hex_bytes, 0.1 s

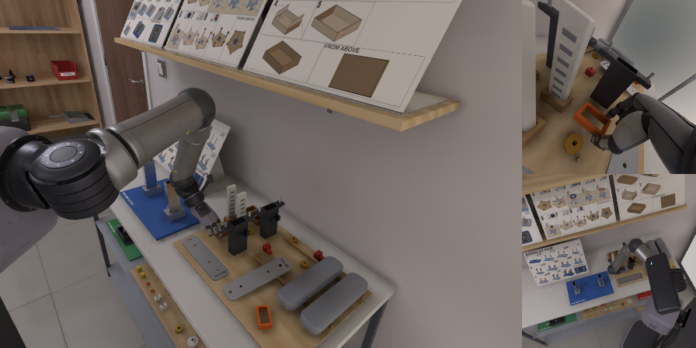R -104 612 743, 22 96 17, 61 0 -79, 17, tips 13 17 104, 12 56 105, 5 37 56, -8 34 51. Base. Camera 655, 3 47 88, 100 -5 0

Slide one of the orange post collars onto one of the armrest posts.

7E6723705800800800F8D8008008008008008008018007F28008007F3800800800
